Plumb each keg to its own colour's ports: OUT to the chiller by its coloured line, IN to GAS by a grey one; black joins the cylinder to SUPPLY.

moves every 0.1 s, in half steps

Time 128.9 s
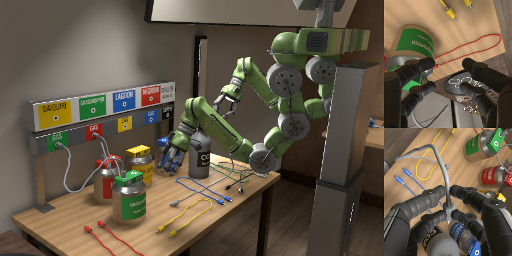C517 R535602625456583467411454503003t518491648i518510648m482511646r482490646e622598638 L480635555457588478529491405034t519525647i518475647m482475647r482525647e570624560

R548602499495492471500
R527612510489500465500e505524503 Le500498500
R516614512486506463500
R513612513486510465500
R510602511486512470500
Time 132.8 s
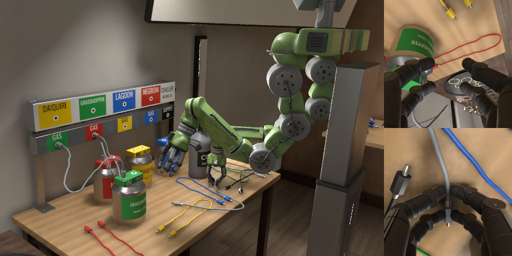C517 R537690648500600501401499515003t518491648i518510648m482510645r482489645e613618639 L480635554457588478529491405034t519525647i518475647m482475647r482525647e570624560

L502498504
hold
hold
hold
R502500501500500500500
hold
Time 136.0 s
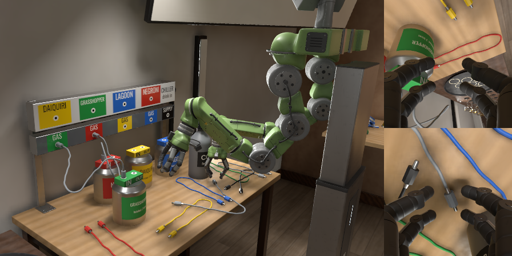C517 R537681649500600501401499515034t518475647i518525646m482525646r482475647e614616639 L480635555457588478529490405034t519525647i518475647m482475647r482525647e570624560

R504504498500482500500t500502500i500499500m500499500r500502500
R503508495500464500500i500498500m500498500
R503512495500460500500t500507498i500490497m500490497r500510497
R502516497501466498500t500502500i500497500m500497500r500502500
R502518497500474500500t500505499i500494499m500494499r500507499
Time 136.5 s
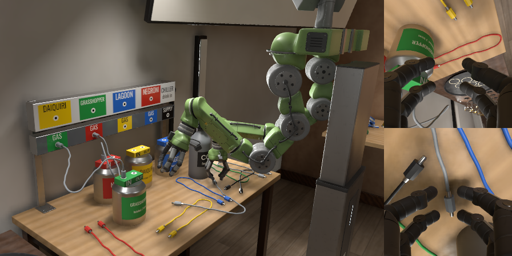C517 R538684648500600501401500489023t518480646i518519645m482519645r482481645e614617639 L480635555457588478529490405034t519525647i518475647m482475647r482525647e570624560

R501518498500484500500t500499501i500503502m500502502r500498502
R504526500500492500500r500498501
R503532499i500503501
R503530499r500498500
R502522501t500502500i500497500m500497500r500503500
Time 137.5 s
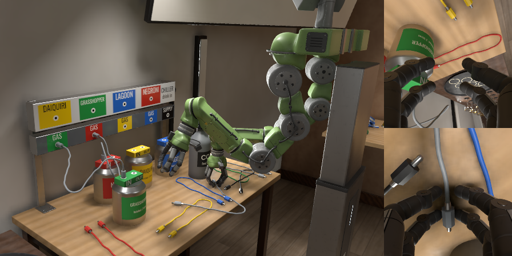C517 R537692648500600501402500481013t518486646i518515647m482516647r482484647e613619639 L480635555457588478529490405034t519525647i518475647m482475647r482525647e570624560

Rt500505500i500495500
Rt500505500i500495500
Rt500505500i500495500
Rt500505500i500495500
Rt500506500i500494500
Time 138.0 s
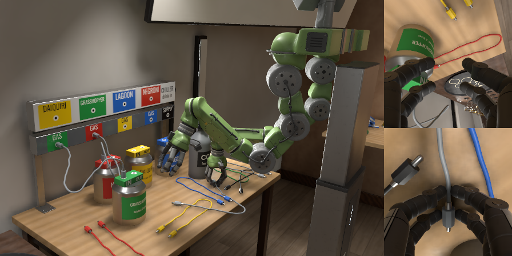C517 R537692648500600501402500481004t519491647i518511647m482516647r482484647e613619639 L480635555457588478529490405034t519525647i518475647m482475647r482525647e570624560

Rt500505499i500493499
Rt500506497i500492497m500493498r500507498
Rt500513494i500482492m500483494r500516494
Rt500519490i500475487m500476489r500524489
Rt500520490i500473486m500475488r500524489
hold
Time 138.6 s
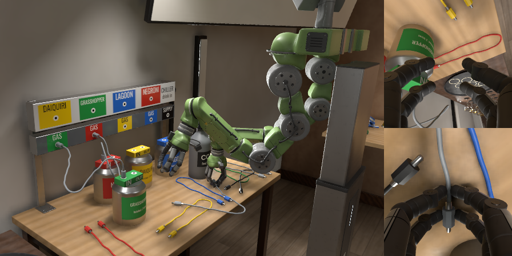C517 R537692648500600501402500481003t519492648i518511648m482514647r482487646e613619639 L480635555457588478529490405034t519525647i518475647m482475647r482525647e570624560

hold
Rt500519490r500523489
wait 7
R507500500 L506506509501504498500
R507494500 L511516521501508494500
R506482499 L518530542504514486500
R501470498 L524542563507520481500
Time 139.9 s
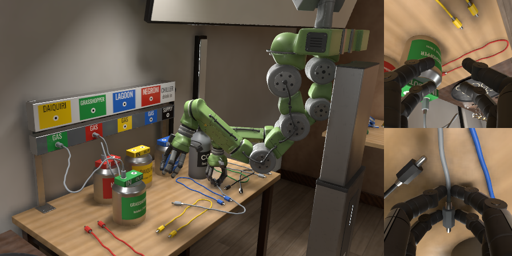C517 R538690648500600501402500481003t519492648i518511648m482514647r482487646e614619639 L482640562462591483521491403034t519525647i518475647m482475647r482525647e571624560

R501466498 L534554578510526476500
R503468499 L538562586510530473500
R503476499 L541568589507532469500
R502486501 L540568591507532469500
L539570588506530468500
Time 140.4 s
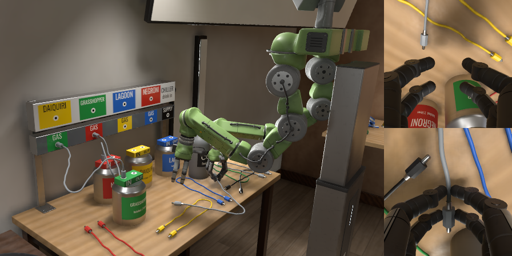C517 R538684647500600501402500481003t519492648i518511648m482514647r482487646e614617638 L492656583482598496495495400034t519525647i518475647m482475647r482525647e570624562

L536572582506530468500
L526578556505520477500
L515578528504510490500
L509560508
L504538500
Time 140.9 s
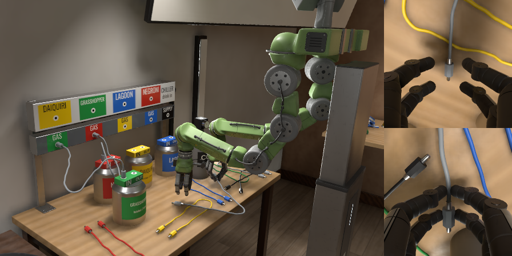C517 R538684648500600501402500481003t519492648i518511648m482514647r482487646e614617638 L498677596499600500479500402035t519525647i518475647m482475647r482525647e568627564

L501516498502500501500
hold
hold
hold
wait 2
L502498497
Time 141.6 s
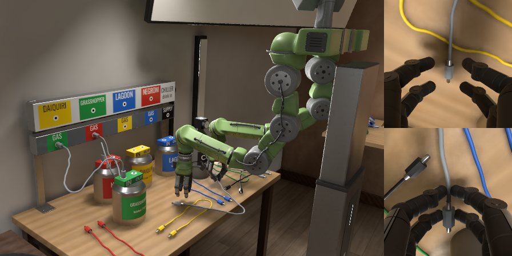C517 R538684648500600501402500481003t519492648i518511648m482514647r482487646e614617638 L497678596499600501479500402035t519525647i518475647m482475647r482525647e568628564

hold
hold
hold
Re500488500 L496530502500502500500t500495500i500505500m500505500r500495500e496492502
L490556505t500495498i500507498m500506498r500493498
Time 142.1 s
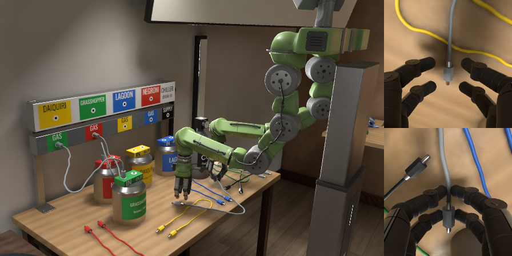C517 R538684648500600501402500481003t519492648i518511648m482514647r482487646e614616638 L497681595499600500478500402032t519524647i518476647m482476647r482524647e568627564

L491556504500502500500t500498500i500502500m500502500r500498500
L497544501t500497499i500504499m500503499r500496499
L502528501t500492498i500511497m500511497r500488497
L504518500t500499500i500501500m500501500r500498500
L508508498t500495499i500508498m500508498r500492498
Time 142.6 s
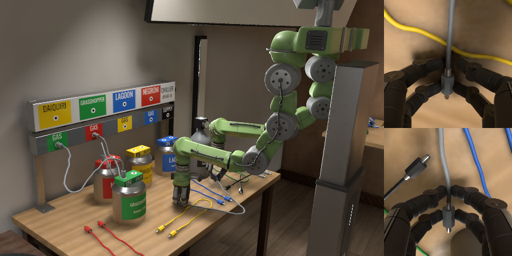C517 R538684648500600501402500481003t519492648i518511648m482514647r482487646e614616638 L496692596499600500478500403017t519517645i518485645m482483645r482515645e567628565

L514504497t500504502i500494502m500495502r500506502
L511502497m500495502r500507502
L508504498m500494502r500508502
Lt500504502m500498501r500503501
Lt500498501i500504500m500505500r500494500
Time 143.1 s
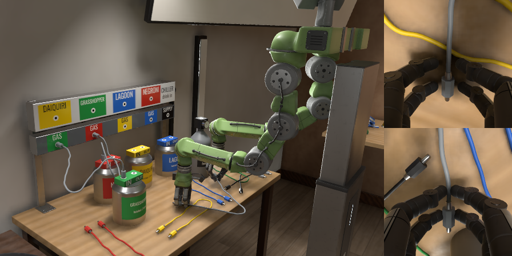C517 R538684648500600501402500481003t519492648i518511648m482514647r482487646e614616638 L497692596499600500477500403021t518517646i518480646m482479647r482522647e568628564

Lt500497501
Lt500496500i500505500m500506499r500493499
Lt500496500i500504500m500506499r500493499
Lt500496500i500504500m500501500r500499500
Lt500501500i500505500
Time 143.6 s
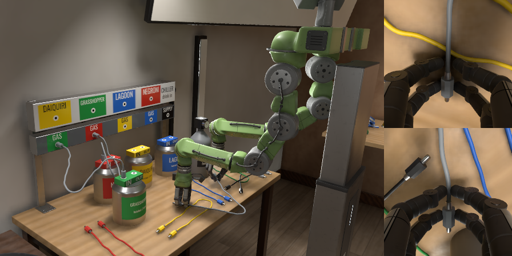C517 R538684647500600501402500481002t519492648i518511648m482514647r482487646e614616638 L497692595499600500477500403010t518513647i518487646m482484647r482515647e568628564

Li500505500
Li500505500
Li500505500
Li500505500
Li500505500
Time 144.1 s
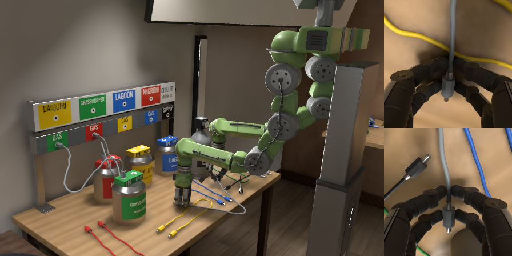C517 R538684648500600501402500481002t519492648i518511648m482514647r482487646e614616638 L497692596499600500477500403007t518515646i518492647m482484647r482516647e569628564

Li500505500
Li500506500
Li500504499r500498499
Lt500494498i500509495m500510496r500489496
Lt500487495i500517490m500519492r500480492
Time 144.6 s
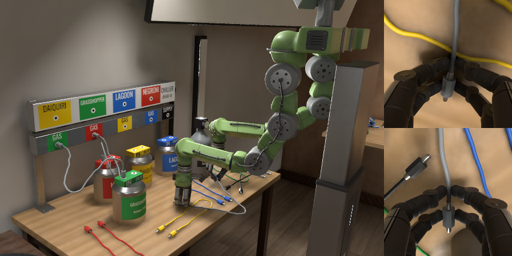C517 R538684648500600501402500481002t519492648i518511648m482514647r482487646e614616639 L497692596499600500478500403004t518515646i518495647m482485646r482515647e568628564

Lt500484493i500523486m500524489r500475488
hold
hold
hold
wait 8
R501488498 L501494498
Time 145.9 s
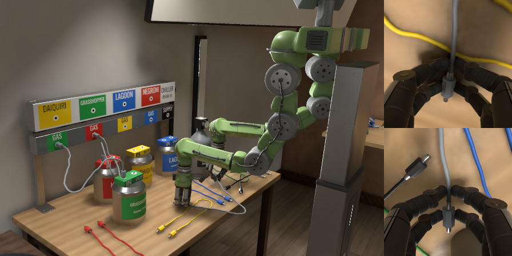C517 R538684648500600501402500481002t519492647i518511648m482514647r482487646e614616638 L497692596499600500478500403003t518514646i518495646m482486646r482514647e568628564

R501472498 L501484498i500523487
R503448499 L501464498
R503428499499502502500 L501448498
R498408499493504507500 L503434499
R492396497484504514500 L504426498
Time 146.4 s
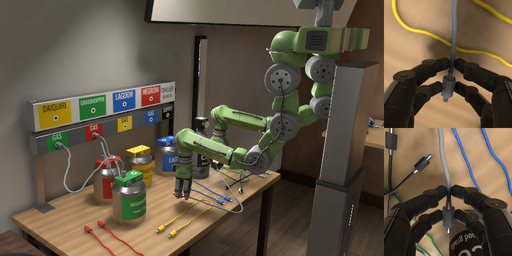C517 R537666647496600498402496483002t519492647i518511648m482514647r482487646e615612639 L497680595499600501478500403003t518514646i518495646m482486646r482514647e569627564

R484394499476504523500 L505422496499500502500
R478394501469506530500 L505426492500496504500
R477396500464504534500e515490517 L513430480501492510500
R477398500463504536500 L519436467501488517500
R478398498466502535500 L516436463501488522500
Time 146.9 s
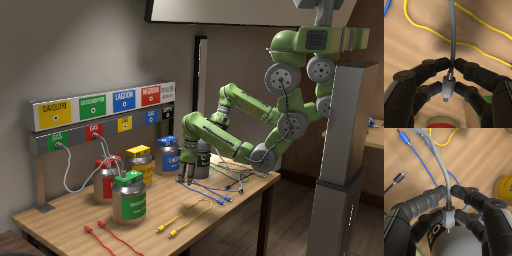C517 R530638646467589470407463493002t519492647i518511648m482514647r482487646e620607642 L500661590488599501484499401003t518514646i518495646m482486646r482514647e573624562

R476398497466502535500 L509434468501488524500
R473398497464500534500 L499430478503490525500
R472400496463498533500 L494428491505492527500
R473398497464496532500 L493428503506496525500
R475400498466494531500 L495428508504498524500
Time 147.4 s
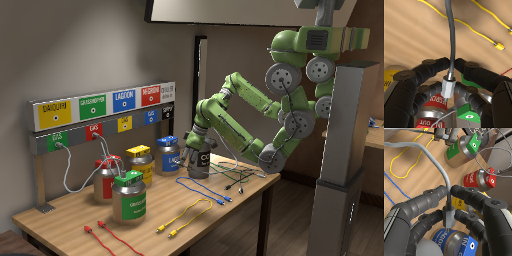C517 R522609644444562444422437508002t519492647i518511648m482514647r482487646e619603647 L498642587465594504491500400003t518514646i518495646m482486646r482514647e580623559

R481408500469494527500 L498434511505500522500
R487420501473494523500 L500444512505500518500
R494442501480496516500 L500460507504500512500
R499464502488498511500 L501476506503500507500
R500484500 L502488501
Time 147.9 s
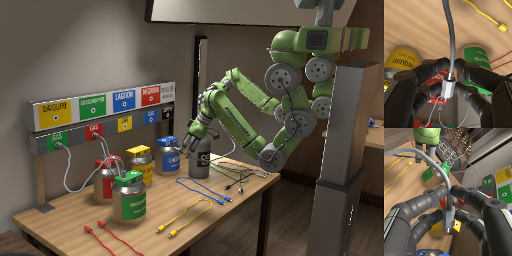C517 R519593645439542433433428517002t519492647i518511648m482514647r482487646e617601651 L497631589454589507491503400003t518514646i518495646m482486646r482514647e581623559

hold
hold
hold
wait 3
B501501499
B502502498
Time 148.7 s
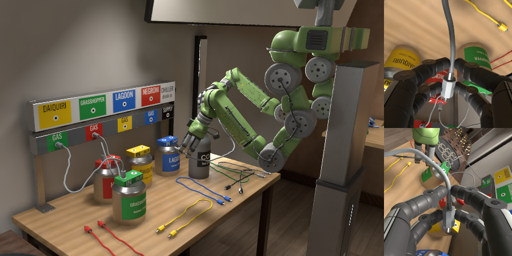C517 R518593645438541433433428517002t518492647i518511648m482514647r482487646e616601651 L497631589454589507491503400003t518514646i518495646m482486646r482514647e580623559

B503503497
B504504497
B506505496
B506506496
B507506495
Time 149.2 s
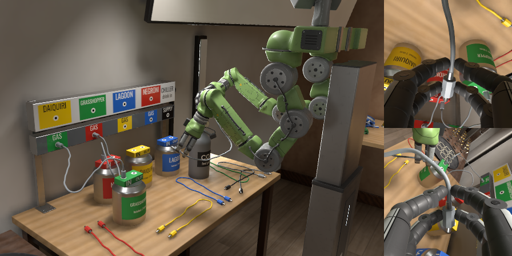C517 R515593646437541433433428518002t518492647i518511648m482514647r482487646e614601651 L493631591455589507490503401003t518514646i518495646m482486646r482514647e577623559

R503498499 B507507495
B508507494
B507507494
B507507494
B507507494
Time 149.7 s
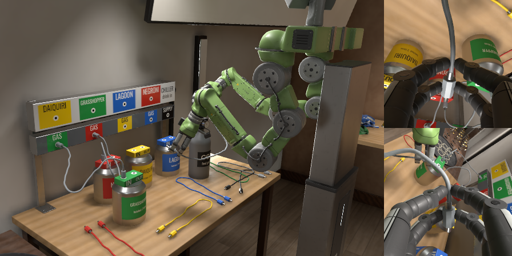C517 R511593648436541435434428520002t518492647i518511648m482514647r482487646e610601651 L488631593455589508487503401003t518514646i518495646m482487646r482514647e571623560

L503498499 B508507494
B507506495
B506506496
B505505496
B504504496
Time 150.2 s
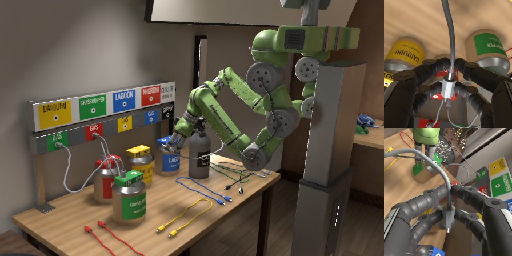C517 R508593650435541436434428521002t518492647i518511648m482514647r482487646e606601651 L484631596455589509486503401003t518514646i518496646m482487646r482514647e566623560

B503503497
B503502498
hold
hold
B501501499
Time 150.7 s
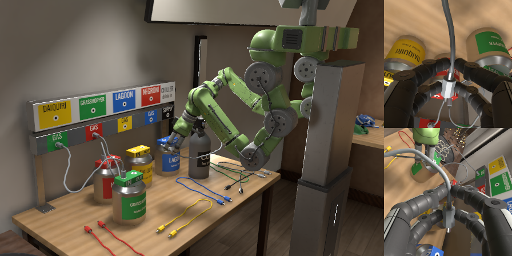C517 R507593650435541436434428521002t518492647i518511648m482514647r482487646e606601651 L483631596455589509485503401003t518514646i518496646m482487646r482514647e564623561

B502502498
B503504498
B504504497
B505505496
B506506495
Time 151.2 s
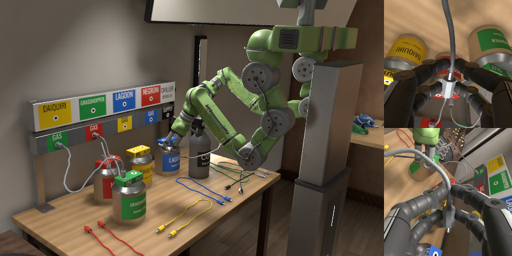C517 R505593651434541437434428522002t518492647i518511648m482514647r482487646e604601651 L480631598455589510484503401003t518514646i518496646m482487646r482514647e561623561

B507507495
B508507494
B508507494
B507507494
B507507494
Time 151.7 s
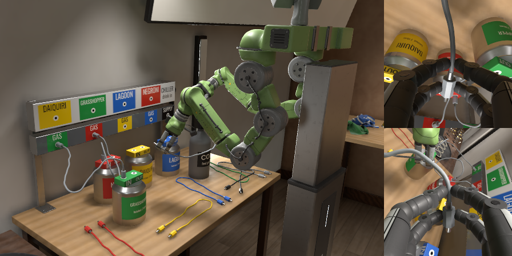C517 R501593654432541439435428524002t518492647i518511648m482514647r482487646e600601651 L475631601455589511482503402003t518515646i518496646m482487646r482514647e555623562

B507507495
B507506495
B506505495
B506505495
B505505497
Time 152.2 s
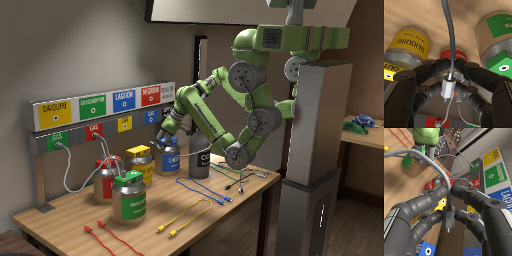C517 R498593656431541440435428525002t518492647i518511648m482514647r482487646e596601651 L471631603456589512480503402003t518515646i518496646m482487646r482514647e550623563

B504504498
B502502498
hold
Lt500484493
B501501499
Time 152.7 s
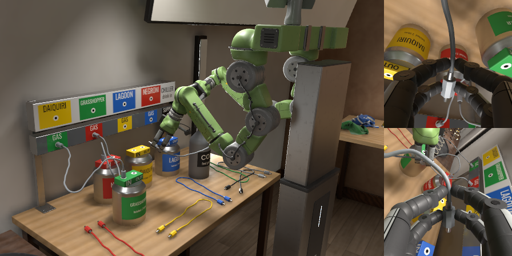C517 R497593656431541440436428525002t518492647i518511648m482514647r482487646e595601651 L470631603456589512480503402003t518515646i518496646m482487646r482514647e549623563

B502502498
B504503497
B505504497
B506505496
B506506496
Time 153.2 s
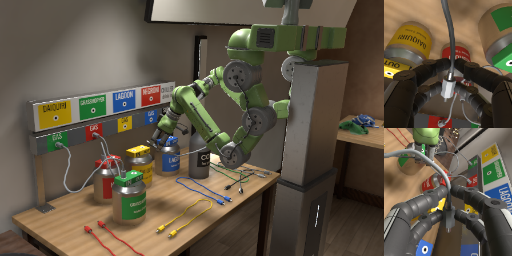C517 R494593658430541441436428526002t518492647i518511648m482514647r482487646e593601652 L466631606456589512478503402003t518515646i518496646m482487646r482514647e546623564

B506507495
B507507494
B507507494
B508507494
B508507494
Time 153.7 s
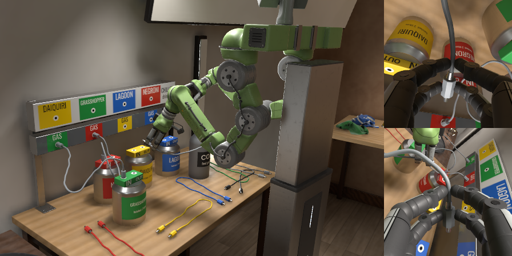C517 R491593660429541443436428527002t518492647i518511648m482514647r482487646e589601652 L462631608456589513476503403003t518515646i518496646m482487646r482514647e540623565

B508507494
B507507495
B506506495
B505505496
B504504496
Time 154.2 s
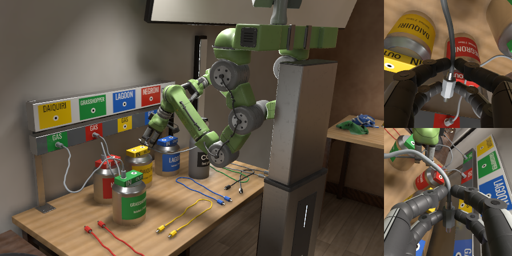C517 R487593662428541444437428528002t518492647i518511648m482514647r482487646e586601652 L457631611456589514474503403003t518515646i518496645m482487646r482515647e535623567

B504504497
B503503498
hold
hold
B501501499
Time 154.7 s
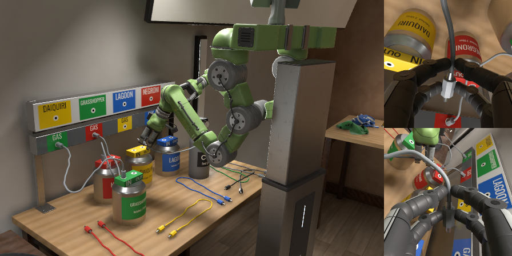C517 R486593663428541444437428529002t518492647i518511648m482514647r482487646e584601652 L456631612456589514474503403003t518515646i518496645m482487646r482515647e533623567

B502502498
B504503497
B505504497
B506505496
B506506495
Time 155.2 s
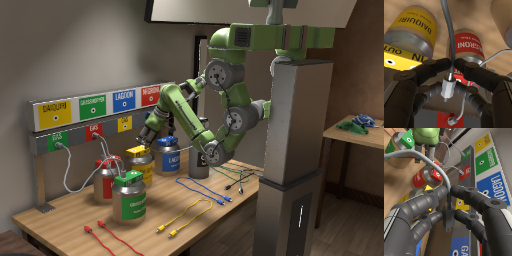C517 R484593664427541445437428529002t518492647i518511648m482514647r482487646e582601653 L453631614456589515473503404003t518515646i518497645m482487646r482515647e530623568

B507507494
B507507494
B507507494
B507507495
B507507495
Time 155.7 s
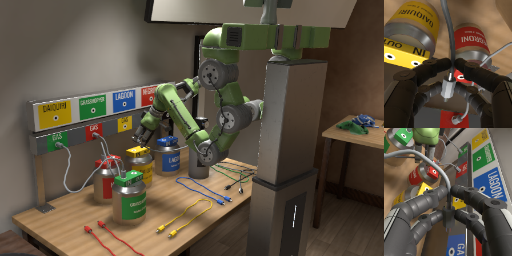C517 R481593667426541447438428531002t518492647i518511648m482514647r482487646e579601653 L449631617457589516471503404002t518515646i518497645m482487646r482515647e524623569

B507506495
B506505495
B505505496
B504504497
B503503498
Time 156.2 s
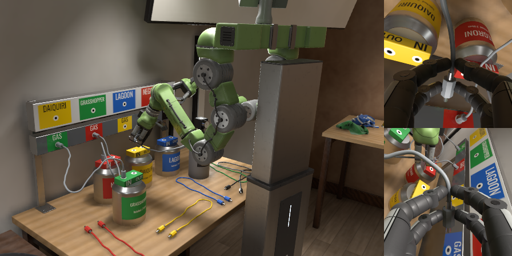C517 R478593669425541448439428532002t518492647i518511648m482514647r482487646e576601653 L445631619457589517469503405002t518515646i518497645m482487646r482515647e520623571

hold
hold
hold
R505494508494502501500
R503490518485502502500
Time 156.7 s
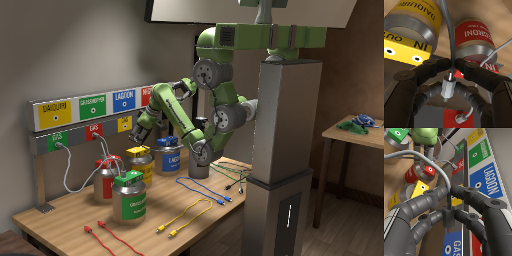C517 R478592670424539447439428534002t518492647i518511648m482514647r482487646e575601654 L445631619457589517469503405002t518515646i518497645m482487646r482515647e520623571

R505494534470504502500
R507508549455506500500
R511542554445508494500
R515576552439508488500
R516600546438508482500
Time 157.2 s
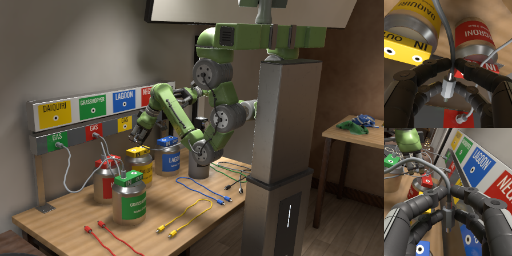C517 R480602683423517439439456565002t518492647i518511648m482514647r482487646e576602660 L445631619457589517469503405002t518515646i518497645m482487646r482515647e520623571

R513610539439508481500
R511618528440510479500
R501616513443510481500
R476584485464508487500
R451546462485504493500
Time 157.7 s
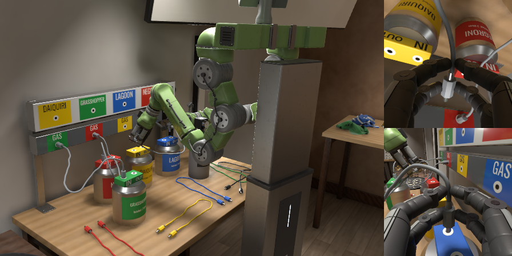C517 R478629686420501440440499580002t518492647i518511648m482514647r482487646e574608664 L445631620457589517469503405002t518515647i518497645m482487646r482515647e520623571

R452520460497502498500
R469508471
R487500487
hold
hold
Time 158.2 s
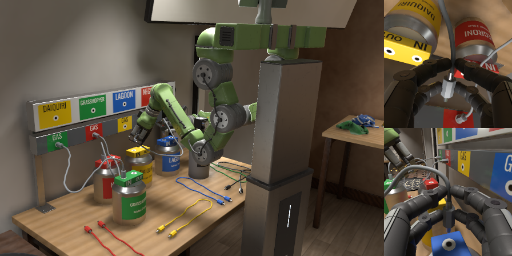C517 R472631681420501440440500580002t518492647i518511648m482514647r482487646e571609662 L445631619457589517469503405002t518515647i518497645m482487646r482515647e520623571

R503498499
hold
hold
R506508499503500507500t500523487i500468481m500470484r500529485
R510520499506502513500t500533477i500455465m500456469r500542470
R507522500505502510500t500539470i500449454m500449459r500549460
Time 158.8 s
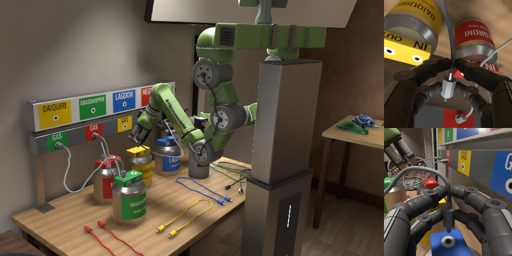C517 R473633681419499441441495581002t518493647i518511648m482514647r482487646e571610662 L445631619457589517469503405002t518515647i518497645m482487646r482515647e520623571

R504520498m500449458r500549459
R501516498i500448454r500548460
R501512498
R501512498
R504512498
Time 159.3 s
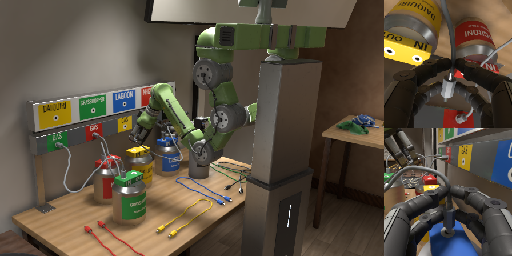C517 R473637681419498441441494581001t518493647i518510647m482514646r482488646e571611663 L445631619457589517469503405002t518515647i518497645m482487646r482515647e520623571

R503510499
R503512499
hold
hold
hold
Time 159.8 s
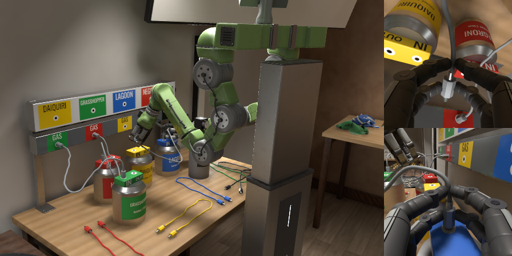C517 R473639681419497441441494581001t518493647i518511647m482514646r482488646e570611664 L445631619457589517469503405002t518515647i518497645m482487646r482515647e520623571

hold
R503502499
R503506499
R502516501
R502524501
